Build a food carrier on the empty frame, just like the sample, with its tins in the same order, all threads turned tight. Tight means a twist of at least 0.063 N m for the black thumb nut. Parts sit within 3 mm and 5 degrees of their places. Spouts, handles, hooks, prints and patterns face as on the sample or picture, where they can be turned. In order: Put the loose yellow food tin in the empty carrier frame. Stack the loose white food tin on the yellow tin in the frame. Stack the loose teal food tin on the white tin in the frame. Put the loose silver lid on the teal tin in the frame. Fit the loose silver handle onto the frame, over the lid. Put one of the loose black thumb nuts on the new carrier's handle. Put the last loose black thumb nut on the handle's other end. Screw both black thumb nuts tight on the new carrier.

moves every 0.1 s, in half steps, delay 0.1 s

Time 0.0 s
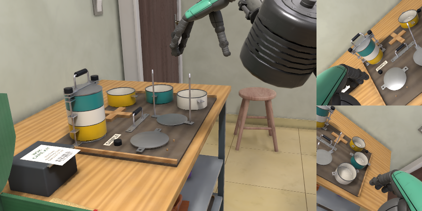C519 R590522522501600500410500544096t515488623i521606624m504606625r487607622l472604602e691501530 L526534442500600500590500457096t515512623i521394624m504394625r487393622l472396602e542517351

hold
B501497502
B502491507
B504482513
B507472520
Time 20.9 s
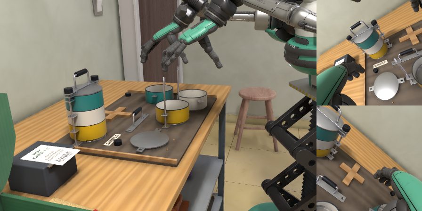C519 R504555521499600500404499528096t515473614i521620615m504621616r487621613l471618592e555526591 L523551471499600499600501499096t515527614i521379615m504379616r488378612l472385594e595526401

R464506597500482500500e532508580 L510516607500502500500
R464512597500484500500e534516574 L512516605e436494563
R464514597500484500500 L512516605500502500500e440492568
R464514597500484500500 L512514605e444494571
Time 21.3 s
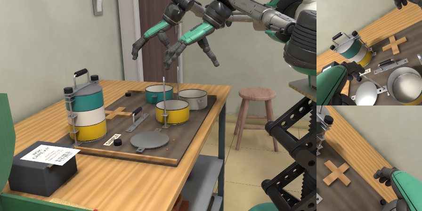C519 R496556541499600500401499514096t515474614i521620615m504621616r487621613l471618592e561528608 L525555494500600499600500498096t515527614i521379615m504379616r488378612l472385594e580526413

R465514594500486500500 L512518605502502499500e447498581
R467514592500486500500 L512518605e452500583
R471510576501488502500 L512516605500502500500e457500588
R481508553501492502500 L512516605500504500500e465500592
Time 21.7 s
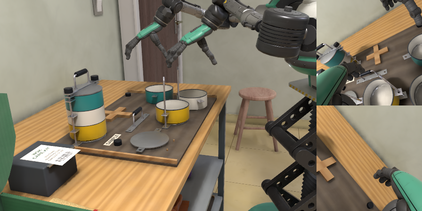C519 R488559561500600500400500503096t515474614i521620615m504621616r487621613l471618592e569530620 L527559516500600499600500496096t515527614i521379615m504379616r488378612l472385594e569525430

R489502530500494500500 L511524601e472504590
R497500511500498500500 L510540592502502501500e480512580
L509562570
L505582540502502501500
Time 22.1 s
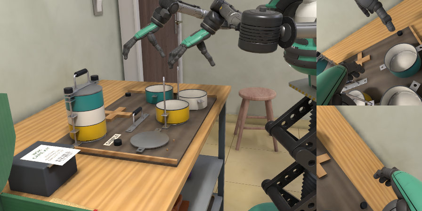C519 R486560566500600500400500500096t515474614i521620615m504621616r487621613l471618592e572531623 L529565537500600499600500494096t515527614i521379615m504379616r488378612l472385594e562526449

L502580516
L501558504500502500500
L502532499
L501514498
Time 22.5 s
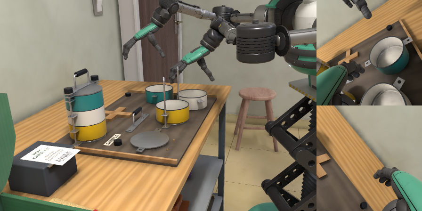C519 R486560566500600500400500500096t515474614i521620615m504621616r487621613l471618592e572531623 L529580540500600499600500493096t515527614i521379615m504379616r488378612l472385594e561533454

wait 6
L500498500
hold
hold
L502498499
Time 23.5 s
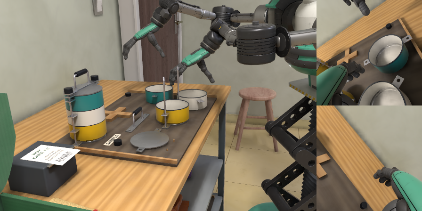C519 R486560566500600500400500500096t515474614i521620615m504621616r487621613l471618592e572531623 L529581540500600499600500493096t515527614i521379615m504379616r488378612l472385594e562534453

L502500499
L499512498
L499528496e501506498
L499544496e501514498
L499552498e502520499
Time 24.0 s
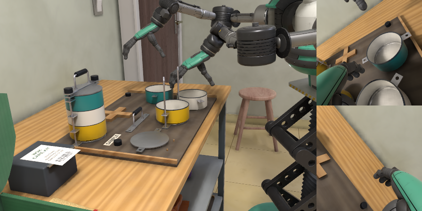C519 R486560566500600500400500500096t515474614i521620615m504621616r487621613l471618592e572531623 L529585540500600499600500493096t515527614i521379615m504379616r488378612l472385594e562535453

L499544498
L500528500
L500514500
hold
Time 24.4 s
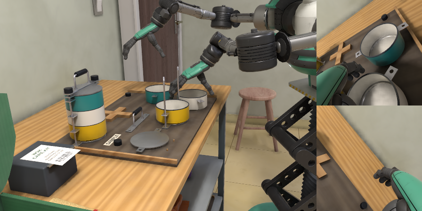C519 R486560566500600500400500500096t515474614i521620615m504621616r487621613l471618592e572531623 L528593539500600499600500493096t515527614i521379615m504379616r488378612l472385594e562538453

hold
Lt500497502i500503502m500503502r500503502l500503502
Lt500495503i500505504m500505504r500505504l500505504
Lt500495503m500505504r500505504l500505504
Lt500496502i500505504m500505504r500505503l499507505
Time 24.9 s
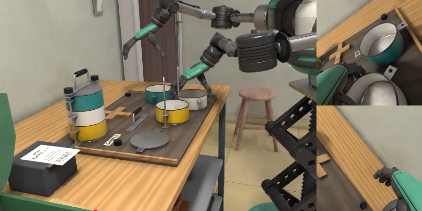C519 R486560566500600500400500500096t515474614i521620615m504621616r487621613l471618592e572531623 L528593539500600499600500493096t515524617i521383617m504382619r488382615l473391599e562539453

Li500507504m500506503r500506504l499507505
Lt500498501i500508504m500506503r500506503
Lt500497502i500508504m500506503r500505503
Lt500497502i500501500m500505503r500506503
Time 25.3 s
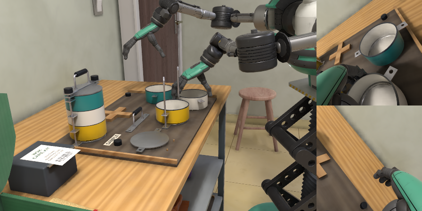C519 R486560566500600500400500500096t515474614i521620615m504621616r487621613l471618592e572531623 L528593540500600499600500493096t515521618i521390622m504389623r488389619l472399604e562539453

Lt500501499m500505502r500505502
R500500500 Lm500505501r500505501l500496498
Lt500496501i500502501m500501500r500504500
Lt500489504i500504502m500501500
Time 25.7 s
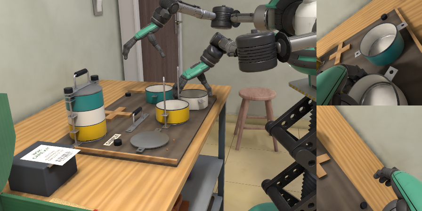C519 R486560566500600500400500500096t515474614i521620615m504621616r487621613l471618592e572531623 L528593539500600499600500493096t515521618i521390622m504394625r488395622l472397603e562539453

Lt500484506i500507503m500502501
Lt500485505i500510503m500506501r500501500l500501500
L500498500t499488503r500504501
L500486500l500499500
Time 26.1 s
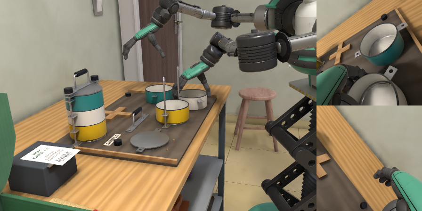C519 R486560566500600500400500500096t515474614i521620615m504621616r487621613l471618592e572531623 L528593540500600499600500493096t515516621i521390622m504392625r488396621l472396602e562539453

L500464500m500508501r500505501l500497498
L500430500
L502400499e496454499
L502386499t497490502m501509501e497444503
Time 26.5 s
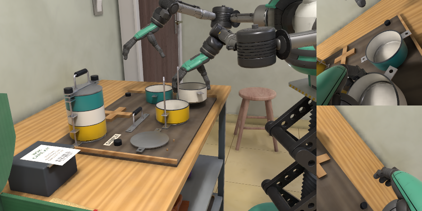C519 R486560566500600500400500500096t515474614i521620615m504621616r487621613l471618592e572531623 L528583540500600499600500493096t516515622i521390622m503391625r487395621l472394601e562536453

L499384498e499446504
L497386497e502448501
L493392488500506500500t496490502r501505501e504452493
L477412461500524500500
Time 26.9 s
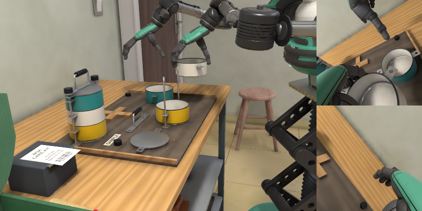C519 R486560566500600500400500500096t515474614i521620615m504621616r487621613l471618592e572531623 L528558539500600500600500493096t516515621i521390622m504392625r487396621l472394600e562524453

L461438432500542500500
L449464410500554500500
L445486403500560500500
L445500405500560500500t496491501i499510503m501509501r501506501
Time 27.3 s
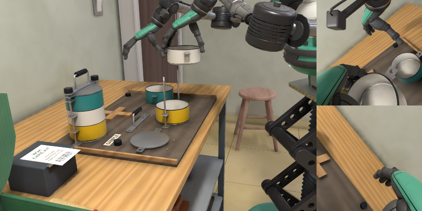C519 R486560566500600500400500500096t515474614i521620615m504621616r487621613l471618592e572531623 L520547524500600499592500462096t515515621i522391622m504392625r488395621l472394600e565522439

L449510412500554500500
L461532434500542500500
L473550455501528502500e519528470
L488552478499514502500
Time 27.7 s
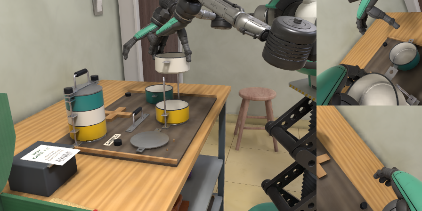C519 R486560566500600500400500500096t515474614i521620615m504621616r487621613l471618592e572531623 L511551508500600500573500432096t514515621i522391622m504392625r488396621l472393600e571530425

L496540493
L502522499t498492502i498509503
L500506500500500500500
hold
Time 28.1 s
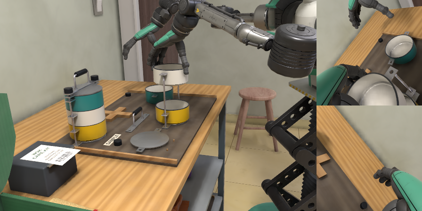C519 R486560566500600500400500500096t515474614i521620615m504621616r487621613l471618592e572531623 L509559506499600499570500429096t514516621i521391622m504392625r488396621l472393600e573533422

hold
L502498501501500498500
hold
L501502502503500497500
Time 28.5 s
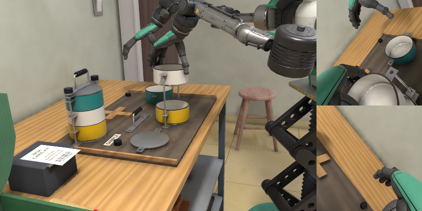C519 R486560566500600500400500500096t515474614i521620615m504621616r487621613l471618592e572531623 L509559506500600500570500429096t514516621i521391622m504392625r488396621l472393600e573534422

L501504502505500497500
L502508499
L502510499
L502510499
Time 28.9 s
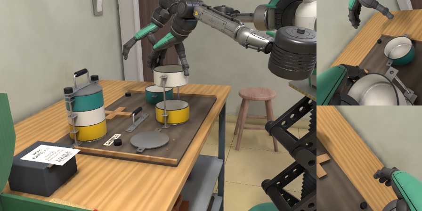C519 R486560566500600500400500500096t515474614i521620615m504621616r487621613l471618592e572531623 L510560506502600502570500429096t514516621i521391622m504392625r488396621l472393600e573535422

L502508499t499491502
L500504500
hold
hold
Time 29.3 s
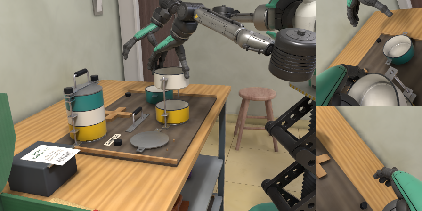C519 R486560566500600500400500500096t515474614i521620615m504621616r487621613l471618592e572531623 L509562506502600502570500429096t515516621i521391622m504392625r488396621l472393600e574536422

hold
L502514499
L502530499
L502548499498500501500
L499556498
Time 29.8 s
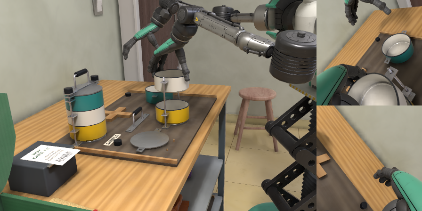C519 R486560566500600500400500500096t515473614i521620615m504621616r487621613l471618592e572531623 L510565506502600502570500429096t515516621i521391622m504392625r488396621l472393600e574537422

L500556500
L502546499
L502532499
L502520499
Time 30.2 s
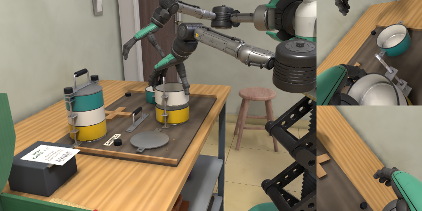C519 R486560566500600500400500500096t515474614i521620615m504621616r487621613l471618592e572531623 L509577506502600501570500429096t515516621i521391622m504392625r488396621l472393600e575542421

L500508500e499496498
hold
hold
hold
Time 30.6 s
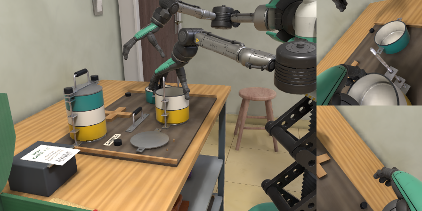C519 R486560566500600500400500500096t515474614i521620615m504621616r487621613l471618592e572531623 L509579506502600501570500429096t515516621i521391622m504392625r488396621l472393600e575542421

R507508496 L502500499500500500500t499495501i499504502m501504501r500503501
R519522493 Lt499500500i500500501m500501500r500500501
R534542487 L500498500t500501499i500500499m500499499r500499500l500499499
R545558484 L500496500t500502499i500501500m500499499r500499500l500498499
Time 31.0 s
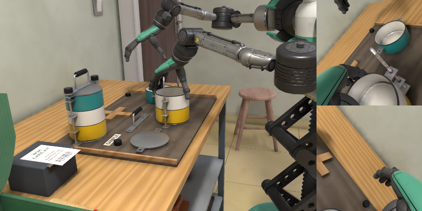C519 R489563565499600500400499500096t515474614i521620615m504621616r487621613l471618592e573532624 L510579506502600501570500429096t515517621i521388621m504391625r488395621l472393600e575542421

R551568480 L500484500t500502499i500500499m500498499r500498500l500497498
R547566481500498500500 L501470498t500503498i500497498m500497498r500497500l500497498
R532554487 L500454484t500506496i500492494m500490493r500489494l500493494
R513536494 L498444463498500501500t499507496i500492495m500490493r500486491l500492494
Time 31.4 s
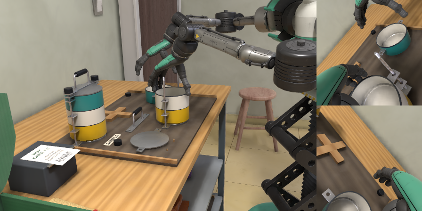C519 R498577561499600500400499499096t515473614i521620615m504621616r487621613l471618592e577536627 L510575506502600501570500429096t516520619i521387620m504389623r487392621l472390598e575541421

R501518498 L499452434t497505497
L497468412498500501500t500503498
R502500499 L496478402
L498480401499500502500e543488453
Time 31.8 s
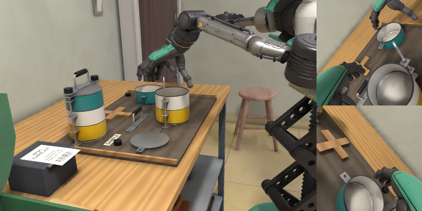C519 R499580561499600500400499499096t515474614i521620615m504621616r487621613l471618592e578538628 L509566491501600500570499429096t514526615i521380616m504379617r487379613l471383592e580538414

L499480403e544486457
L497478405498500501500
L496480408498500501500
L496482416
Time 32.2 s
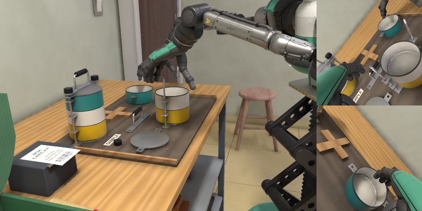C519 R499580561499600500400499499096t515474614i521620615m504621616r487621613l471618592e578538628 L509562470500600500570500429096t516527615i521380616m504379617r487379612l471383592e589536405

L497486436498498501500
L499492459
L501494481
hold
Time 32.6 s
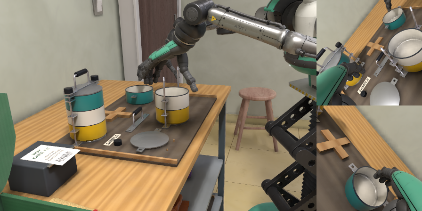C519 R499580561499600500400499499096t515474614i521620615m504621616r487621613l471618592e578538628 L509559458499600499571500430096t515527615i521380616m504379617r487379612l471383592e594535401

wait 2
L500500500
R498498501
R488500501
R477500500
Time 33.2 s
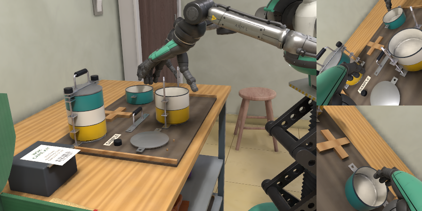C519 R499580561499600500400499499096t515474614i521620615m504621616r487621613l471618592e578538628 L509559458499600499571500430096t515527615i521380616m504379617r487379612l471383592e595535401

R467500501
R461498502
R457498503500502500500
R457498503
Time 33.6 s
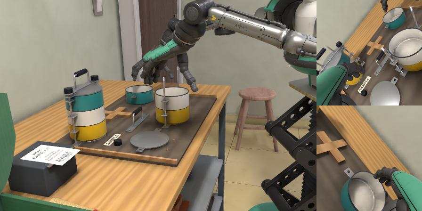C519 R492580561500600500400500499096t515474614i521620615m504621616r487621613l471618592e575538625 L509559458499600499571500430096t515527615i521380616m504379617r487379612l471383592e595535401

R457498503
R459498503e480494480
R463500502
R471500501500500500500
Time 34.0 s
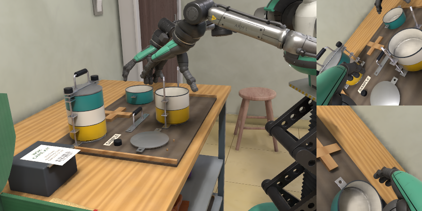C519 R483580562500600500400500500096t515474614i521620615m504621616r487621613l471618592e570538620 L509559458499600499571500430096t515527615i521380616m504379617r487379612l471383592e595535401

R484498502
hold
hold
hold
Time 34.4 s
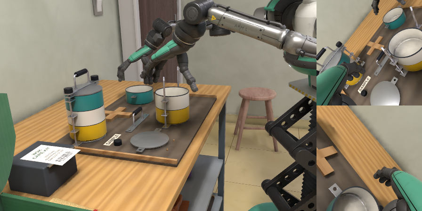C519 R479580562500600500400500500096t515474614i521620615m504621616r487621613l471618592e568538618 L509559458499600499571500430096t515527615i521380616m504379617r487379612l471383592e595535401

R500514500
R500528500
R502542499
R502550501
